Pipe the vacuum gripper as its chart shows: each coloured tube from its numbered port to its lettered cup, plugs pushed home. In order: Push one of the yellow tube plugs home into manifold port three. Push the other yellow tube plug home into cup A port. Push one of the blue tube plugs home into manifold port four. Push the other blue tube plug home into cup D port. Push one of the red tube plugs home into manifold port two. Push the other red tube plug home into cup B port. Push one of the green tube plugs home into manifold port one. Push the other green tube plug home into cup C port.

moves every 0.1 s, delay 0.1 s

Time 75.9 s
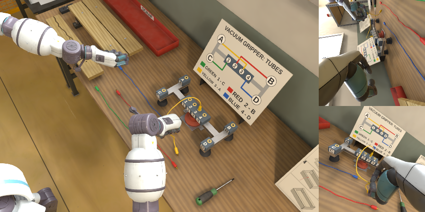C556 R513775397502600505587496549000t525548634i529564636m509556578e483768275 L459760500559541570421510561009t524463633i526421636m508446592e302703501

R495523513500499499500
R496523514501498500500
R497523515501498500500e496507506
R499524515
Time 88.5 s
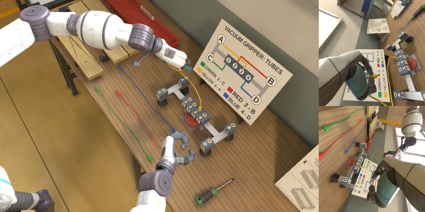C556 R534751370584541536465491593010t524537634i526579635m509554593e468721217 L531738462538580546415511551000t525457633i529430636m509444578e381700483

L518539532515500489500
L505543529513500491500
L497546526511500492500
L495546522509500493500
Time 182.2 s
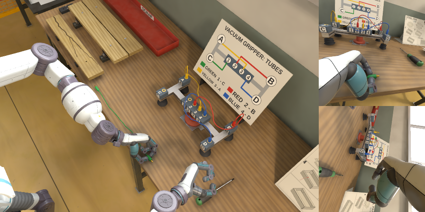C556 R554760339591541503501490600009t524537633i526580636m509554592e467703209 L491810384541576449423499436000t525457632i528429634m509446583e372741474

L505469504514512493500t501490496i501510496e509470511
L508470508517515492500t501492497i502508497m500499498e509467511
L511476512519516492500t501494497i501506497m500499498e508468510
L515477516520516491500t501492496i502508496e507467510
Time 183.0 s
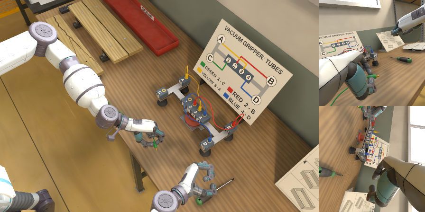C556 R555760339591541503501490600009t524537633i526580636m509554592e467703209 L500789393544586474410541482000t525457633i527429635m509444578e377717482

L515483518519516490500t502485492e503474505
L516484519520517490500t502484492i503515492e501477504
L516487520520517491500e500481503
L516487521519516491500e499486503
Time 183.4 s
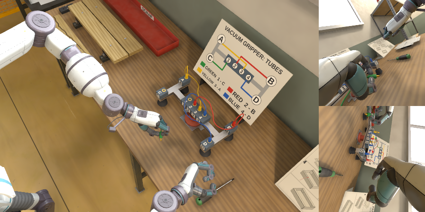C556 R555760339591541503501490600009t524537633i526580636m509554592e467703209 L507782402552585488417553518000t525456633i531429635m509444578e379706484

L516490522519516491500
L517491523520517491500
L517491524520517491500t505483491
L517492524519516491500
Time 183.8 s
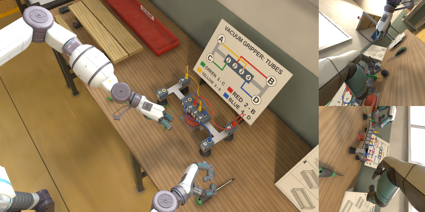C556 R555760339591541503501490600009t524537633i526580636m509554592e467703209 L515777411561579498434553553000t523457634i536431635m509444578e378702485

L517494524519516491500
L517493524519516490500t506483490
L517494525519516490500
L518496526518515491500
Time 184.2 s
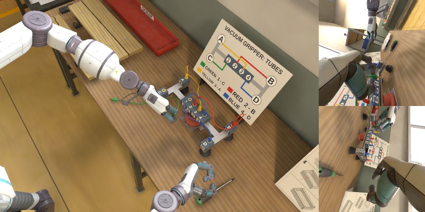C556 R555760339591541503501490600009t524537633i526580636m509554592e467703209 L522773422572569504457540581000t523456634i536431635m509444578e375710485

L519496526517513492500t507483490i495514491
L519499526513510494500
L521501527509507496500
L522504527507506496500t505484492i503512493
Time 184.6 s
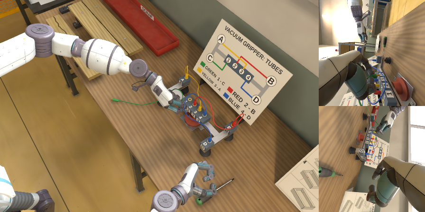C556 R555760339591541503501490600009t524537633i526580636m509554592e467703209 L530771434581559505479522595000t526456633i527430635m509444578e376721481

L522504528507506496500t503485493i502512494
L518505524507505497500t503484492i502513493
L515502518505503498500t499485493i503515492
L509501511503501499500
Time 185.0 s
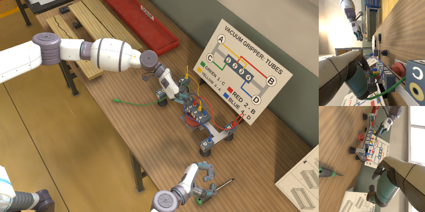C556 R555760339591541503501491600009t524537633i526580636m509554592e467703209 L539772445584554502489513599000t527456633i527429636m509444578e383727475

Lt498489495i502511494
Lt499493497i499508496m500500499
Li499508496
Lm500499500
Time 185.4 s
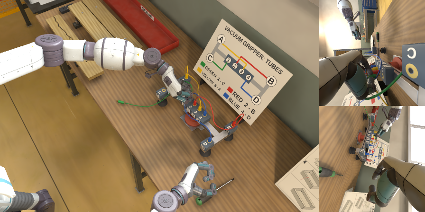C556 R555760339591541503501490600009t524537633i526580636m509554592e467703209 L542772447585553503490510599000t524456633i527429636m509444578e386727473

Lm500500501
hold
L501500500
hold
hold
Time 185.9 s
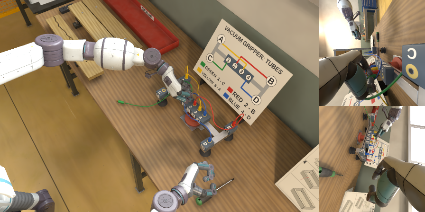C556 R555760339591541503501490600009t524537633i526580636m509554592e467703209 L542773448585553503490510599000t524456633i527429636m509444578e386727473

hold
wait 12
L499501500502500497500
L498503500504500494500
L498505500505500493500
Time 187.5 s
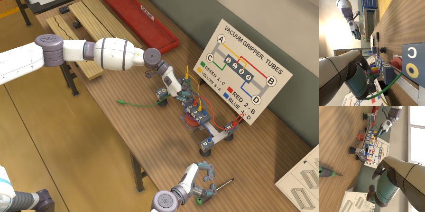C556 R555760339591541503501490600009t524537633i526580636m509554592e467703209 L542772448585552504490509599000t524456633i527429636m509444578e385727473

L498504501504500493500
L499504500503500495500
L499506500501500498500
L500505500
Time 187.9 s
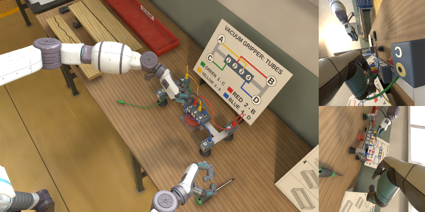C556 R555760339591541503501490600009t524537633i526580636m509554592e467703209 L541774448590544506491504599000t524456633i527429636m509444578e382732473

L500505500
hold
L500502500
hold
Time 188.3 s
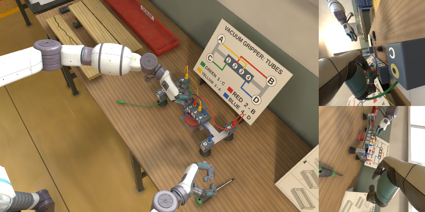C556 R555760339591541503501490600009t524537633i526580636m509554592e467703209 L541776448590543506491504600000t524456633i527429636m509444578e382733472

hold
L500505500t502490495i502510494
L500509501t502488495i502512494
L500511501t503487494i503513493
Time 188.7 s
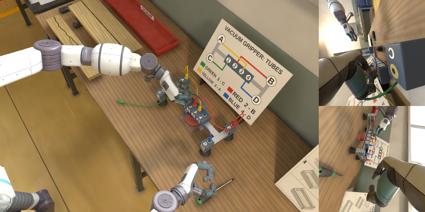C556 R555760339591541503501490600009t524537633i526580636m509554592e467703209 L541776448590543506491504600000t523456633i527429636m509444578e382734472

L500512501t503485493i503515492
L500513502t503484492i503516491
L501513502t504484492
Li502517490
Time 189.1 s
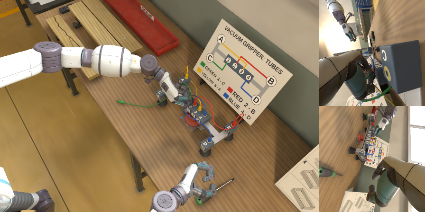C556 R554760338591541503501490600009t524537633i526580636m509554592e467703209 L541778448590543506491505600000t521455633i528429636m509444578e382735471

hold
hold
L501505501
hold
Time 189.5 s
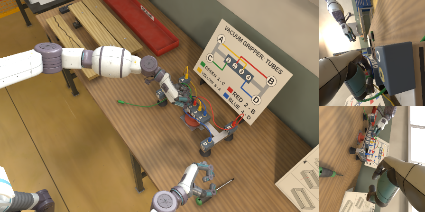C556 R554760339591541503501490600009t524537633i526580636m509554592e467703209 L541780448590543506491505599000t520455633i528429637m509444578e382736471

L501504501
hold
L501503501t506489495i502512492m500501503
L501502500t505498498i500502496m500502509
L501499500t504504500i499495498m500501509
L502496500t504506501i499494499m500500508
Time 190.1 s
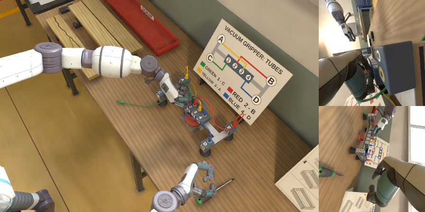C556 R555760339591541503501490600009t524537633i526580636m509554592e467703209 L541780448590543506491504599000t521456632i528428636m509446584e382736471

L502491501i498494500m500500507
L501488501t502505501i499497500
L500492501t500501500i499500500
hold
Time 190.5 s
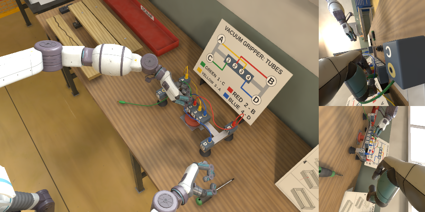C556 R555760339591541503501490600009t524537633i526580636m509554592e467703209 L542776448590543506491504600007t525461633i526422635m509446592e383734472

Lt499499500
Lt500497500i500501500
Lt500495500i501504500
Li501505500
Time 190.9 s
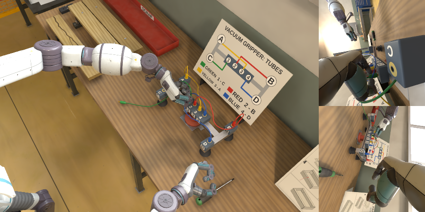C556 R555760339591541503501490600009t524537633i526580636m509554592e467703209 L542776448590543506491504600005t524460633i526423635m509446593e383734472

Lt500496500i500502500
Lt500496500i500499500
Lt500499499i500502499
Lt501495497i501508497m500500498
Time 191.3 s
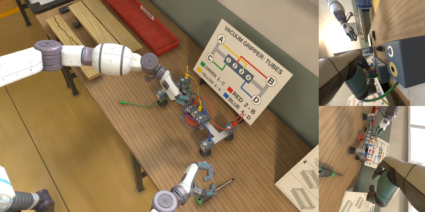C556 R555760339591541503501490600009t524537633i526580636m509554592e467703209 L542776448590543506491504600002t524457634i527424636m509446593e383733472

Lt502490494i502513494m500501496
Lt502485492i503516492
Lt502486493i502513493m500500496
Lt503486494i503513494m500500496
